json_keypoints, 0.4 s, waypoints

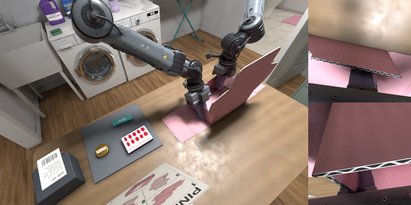R 418 -86 881, 52 2 -86, -4 100 0, 7. L 329 89 890, 6 -9 -99, -4 99 -9, 0. Base. Camera 658 -411 1418, -60 26 -76, 49 87 -9
{"right": {"points": [355.9, -89.1, 983.1, 418.6, -99.6, 880.5, 417.5, -73.0, 880.6]}, "left": {"points": [322.2, 99.5, 1009.3, 329.0, 98.8, 889.1, 329.9, 78.9, 890.9]}, "base": [0.0, 0.0, 0.000]}

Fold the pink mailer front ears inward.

{"right": {"points": [353.6, -90.0, 975.5, 416.7, -97.8, 873.3, 416.0, -77.9, 873.3]}, "left": {"points": [319.7, 93.6, 1009.8, 325.4, 97.9, 889.6, 326.2, 77.8, 890.6]}, "base": [0.1, 0.1, 0.000]}
